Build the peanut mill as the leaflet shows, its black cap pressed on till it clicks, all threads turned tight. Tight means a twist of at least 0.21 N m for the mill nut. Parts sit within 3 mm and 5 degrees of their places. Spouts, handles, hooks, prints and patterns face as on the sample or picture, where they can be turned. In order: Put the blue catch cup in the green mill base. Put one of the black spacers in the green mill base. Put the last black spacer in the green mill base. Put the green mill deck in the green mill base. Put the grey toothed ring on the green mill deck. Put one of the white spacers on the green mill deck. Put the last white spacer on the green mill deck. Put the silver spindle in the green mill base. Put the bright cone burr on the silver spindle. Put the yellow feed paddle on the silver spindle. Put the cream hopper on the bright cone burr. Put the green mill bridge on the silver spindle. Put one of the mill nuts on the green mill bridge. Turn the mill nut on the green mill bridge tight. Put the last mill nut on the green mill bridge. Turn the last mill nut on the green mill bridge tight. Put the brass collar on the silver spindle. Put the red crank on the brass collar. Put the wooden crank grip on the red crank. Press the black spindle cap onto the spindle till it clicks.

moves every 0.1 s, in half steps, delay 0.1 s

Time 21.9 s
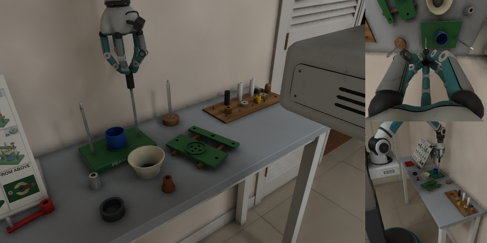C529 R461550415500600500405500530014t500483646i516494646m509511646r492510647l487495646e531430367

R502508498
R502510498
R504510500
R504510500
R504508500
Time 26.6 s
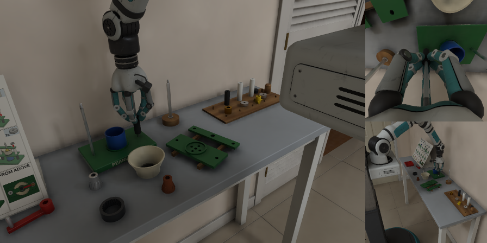C529 R461586415500600500405500530018t500481646i518494646m510513647r491512648l485495646e520450374

R504492498t500494500i507498499m505507499r495507499l492497499
R504476498t500491500i509497500m507510500r493511499l489497500
R502454500i507498501r494509500l491497501
R502424500t500497500
R504400500m501502500
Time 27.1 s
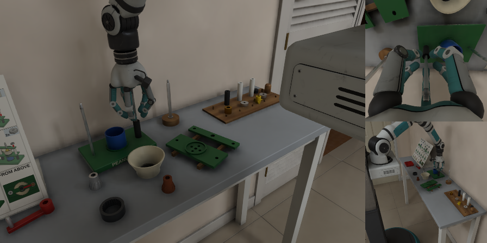C529 R461579415500600500405500530039t500472646i526491646m516522647r484521646l475492646e523444372

R506388501
R513392509
R543420528
R573454552500498500500
R592484566
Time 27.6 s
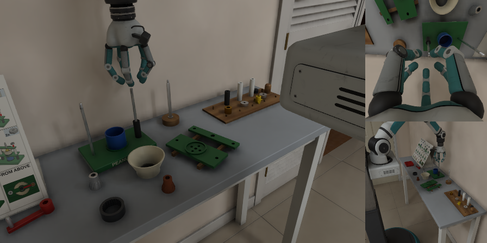C529 R466555419500600500404500530040t500472646i527491646m516523646r483523647l474491646e533430370

R594500568500498500500
R594512566
R594518566500498500500
R594524566
R592526564500498498500
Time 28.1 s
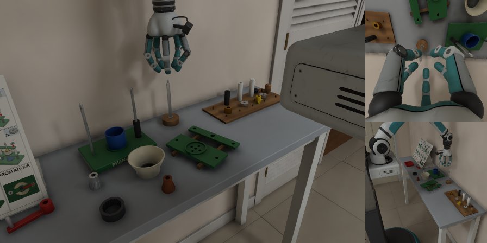C529 R491557437499600500404499528040t500472646i527491646m516523646r483523647l474491646e544429379

R590530565
R590532567502498500500
R592536564
R590538563500498500500
R588546561
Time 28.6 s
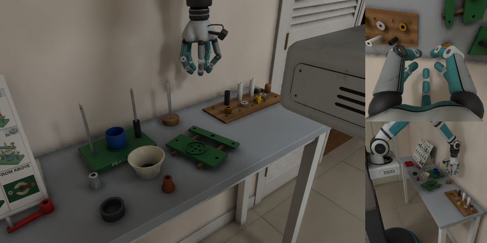C529 R515566454500600500403500526040t500472646i527491646m516523646r483523647l474491646e553435391

R584550561502498500500
R579558555
R571564550502498500500
R549562534
R525554516
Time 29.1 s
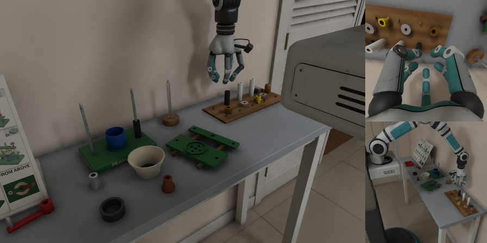C529 R535582469499600499403500524040t500472646i527491646m516523646r483523647l474491646e560447403

R510530505
hold
R500498498
R500498496
hold
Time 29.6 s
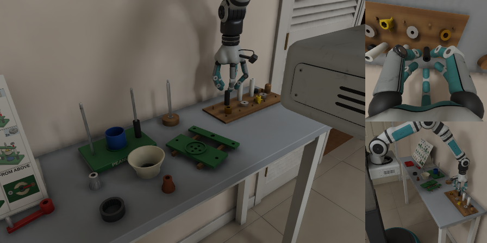C529 R537588470500600500403500524040t500472646i527491646m516523646r483523647l474491646e560450404

hold
hold
R500498498
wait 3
R500510498t500503500i497501500m498497500r502497500l503501500
R500522500t500504500i496502500m497496500r503496500l504501500
R500524500t500504500i496502500r503496500l505501500
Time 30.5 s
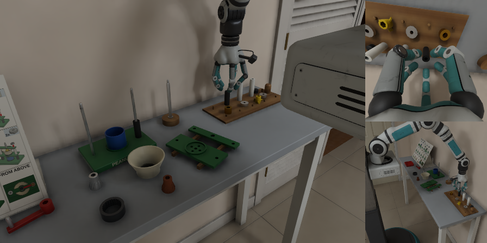C529 R536589470500600500403500524038t500473646i526491647m516522647r484522647l475492647e559452405

R500516500500500500500t500504500i495502500m497496500r503496500l505501500
Rt500504500i495501500m497496500r503496500l505502500
Rt500504500i495501500m497496500r503496500l505502500
R502498498t500504501i495501500m497496500r503496500l505502500
Rt500504501i495502500m497496500r503496500l505502500
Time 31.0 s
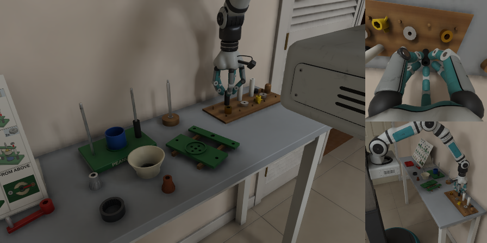C529 R536592470500600500403500524024t500480646i519494647m511516647r489516647l482494647e559454406

Rt500505500i495502500m497496500r503496500l505502500
Rt500506500i495502500m497496500r503495500l505502500
Rt500502499i498501499m499498499r501498499l502501499
Rt500505497i493502496m496494496r504494496l507502496
Rt500508494i488504492m493490492r508490492l512504492
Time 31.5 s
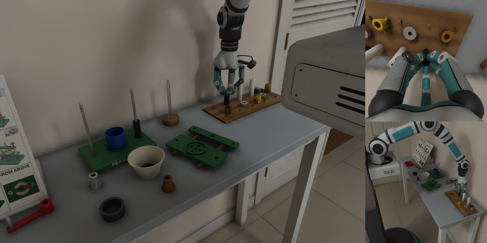C529 R536592470500600500403500524016t500484647i515495647m509513647r491513647l485495647e559454406

Rt500510494i486505491m491488491r509488491l515504491
Rl514504492
Rm493489493
Rr507488492l513505492
hold
R502494498
R502480498
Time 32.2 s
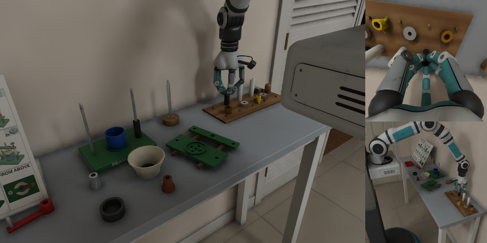C529 R536592470500600500403500524014t500484646i514495646m508512646r492512646l486495647e559453406

R498460496
R483438485
R463426471
R446428456
R433436446
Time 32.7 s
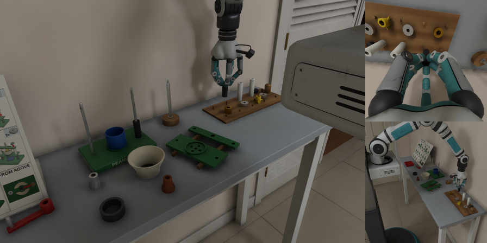C529 R531579466500600500403500524014t500484646i514495646m508512646r492512646l486495646e557442398

R427444442
R425448440
R423452440
R422454438
R422456438
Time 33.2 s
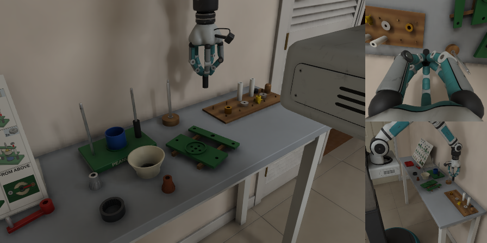C529 R510565451500600500403500525014t500484646i514495646m508512646r492512646l486496646e549432386

R422458438
R422460438
R422462436
R420462437
R420464437m494488492r506488492
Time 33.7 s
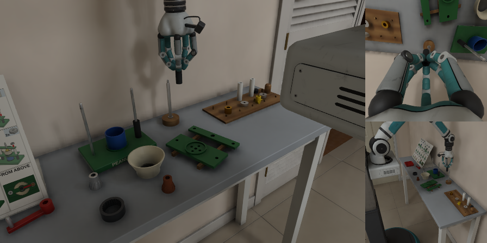C529 R489555435500600500403500525014t500484646i514495646m508512646r492512646l486496646e542427375

R420466439
R420468437
R418468437
R420470437
R420472437
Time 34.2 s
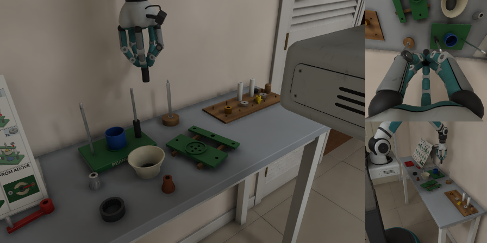C529 R466546418500600500403500525014t500484646i514495646m508512646r491512646l486495647e534427366

R418476435
R418480435
R418484435
R418492435
R424504438
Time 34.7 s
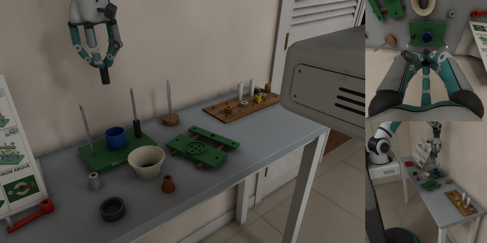C529 R443541401500600500403500524014t500484646i514495646m508512646r491512646l486495647e524433359

R446520456m494489493l514505491
R472530476
R493530493
R502520498
R504510500
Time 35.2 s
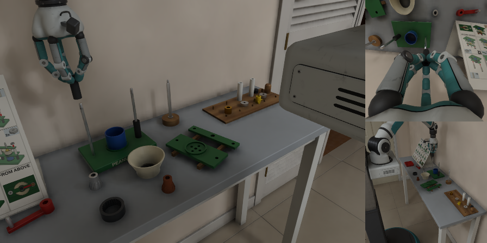C529 R433548393500600500403500525014t500484646i514495646m508512646r491512646l486495646e518440357

hold
hold
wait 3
R506498501
hold
hold
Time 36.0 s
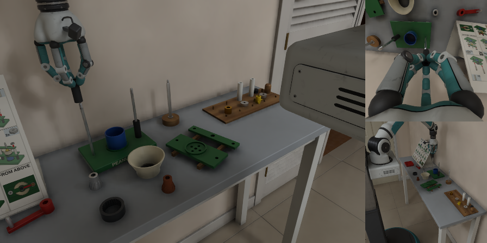C529 R433549393500600500403500524014t500484646i514495646m508512646r491512646l486495646e518440358

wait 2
R504500500
R506504499
R506508499
R504510500
R502510500m495489494r506488493
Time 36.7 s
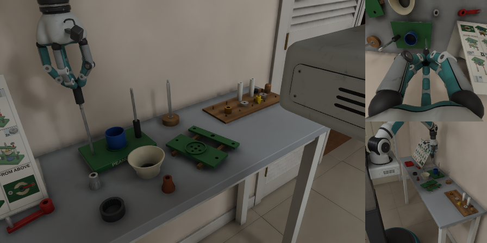C529 R434550393500600500403500524014t500484646i514495646m508512646r491512646l486495646e517440358

R502508500
R504508498
R504510498
R504510500
R504510500
